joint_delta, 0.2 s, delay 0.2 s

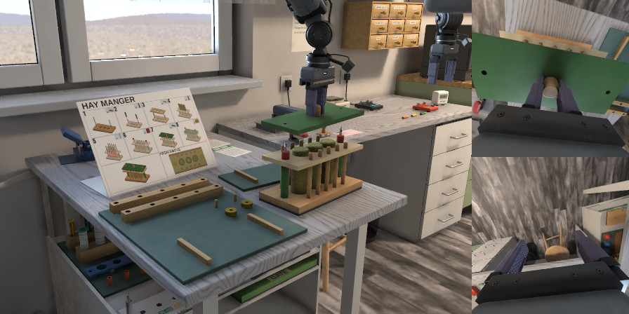R joints 63 73 -85 142 -83 -21 157, 254 -299 1042, 0 0 -100, 0 100 0, 94. L joints 70 78 -102 137 -68 -27 151, 259 318 1004, 4 -2 -100, -11 99 -2, 29. Torso joints 579. Base. Camera -606 1207 1253, 78 -55 -30, -58 -81 0

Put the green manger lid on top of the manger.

R500499500500500499501500 L477499490490528479483488 B500500500
